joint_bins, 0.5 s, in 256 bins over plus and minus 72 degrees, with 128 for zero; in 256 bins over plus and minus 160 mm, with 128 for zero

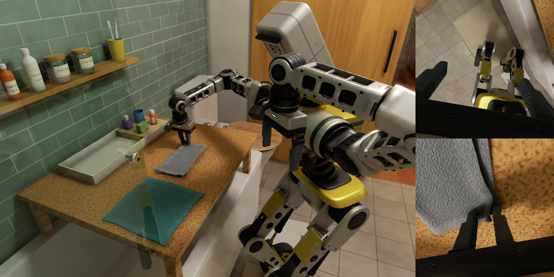R joints 109 87 -120 105 -95 89 -25, 334 -475 26, -13 -11 -98, 68 -73 -1, 24. L joints 154 49 -107 121 -39 98 -111, 260 175 315, 0 0 -100, 0 -100 0, 110. Torso joints 309. Base. Camera 614 664 689, -29 -83 -49, -94 35 -4

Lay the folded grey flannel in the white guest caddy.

135 133 139 131 133 141 135 103 128 128 128 128 128 128 128 255 128 128 128 128
